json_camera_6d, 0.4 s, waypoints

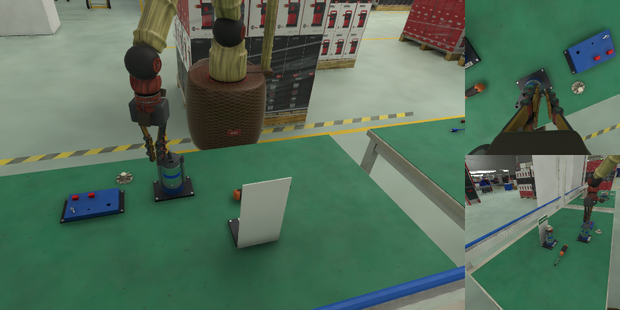R -223 2 860, -4 80 60, -99 -12 9, 13. Base. Camera 677, 4 -80 -60
{"arm": {"position": [-0.223, 0.002, 0.860], "rotation": [-0.138, 0.592, -0.794, -0.990, -0.116, 0.086], "gripper": 0.013}, "base": [0.000, 0.000, 0.000]}

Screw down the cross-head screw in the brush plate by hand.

{"arm": {"position": [-0.218, 0.001, 0.861], "rotation": [0.667, 0.472, -0.577, -0.744, 0.378, -0.551], "gripper": 0.000}, "base": [0.000, 0.000, 0.000]}
